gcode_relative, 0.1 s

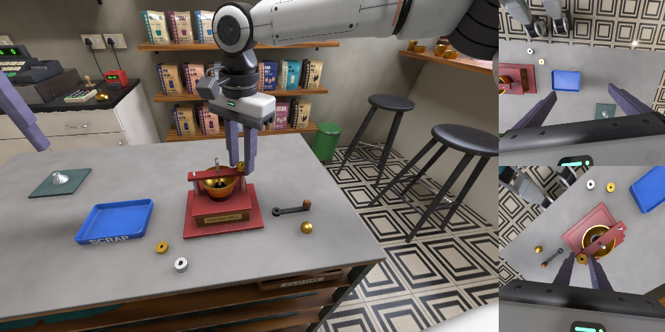R 490 -136 155, 0 0 -100, 85 52 0, 35. L 530 270 264, 0 0 -100, 0 100 0, 128. Base. Camera 151 -30 434, 73 -27 -63, -35 -94 0

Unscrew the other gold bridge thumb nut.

T1 G91 G1 X0.0 Y0.0 Z0.0 A-0.1 B0.0 C-6.6 S0.0
